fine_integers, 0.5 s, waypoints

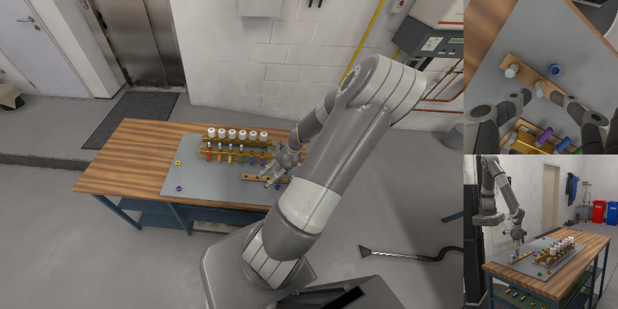R 382 -304 87, -1 7 -100, -12 99 7, 29, tips 0 -27 176, 30 125 157, 0 25 178, -30 125 157. Base. Head -22 51. Camera 11 128 861, 58 -24 -77, -38 -92 0
38249,-30404,8682,1832,-31313,-1152,2866,0,-2693,17560,3034,12460,15713,0,2503,17810,-3034,12455,15690,0,0,0,-3902,8858

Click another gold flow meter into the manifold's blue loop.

38250,-30465,5959,1809,-31371,-1155,1834,0,-2153,17544,3034,12459,15613,0,1867,17767,-3034,12555,15690,22,-4,1,-3897,8857
